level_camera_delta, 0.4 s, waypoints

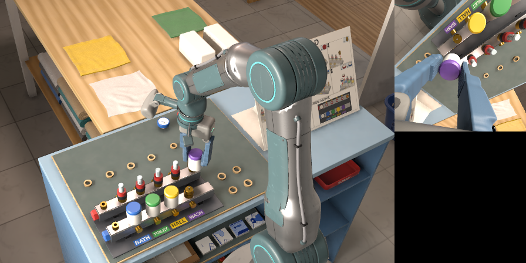R 29 1011 923, 0 100 1, -93 0 37, 39. Base. Camera 1172, 4 70 71, 100 -5 0

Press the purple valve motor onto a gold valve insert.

R486532454499505500496 B500500500
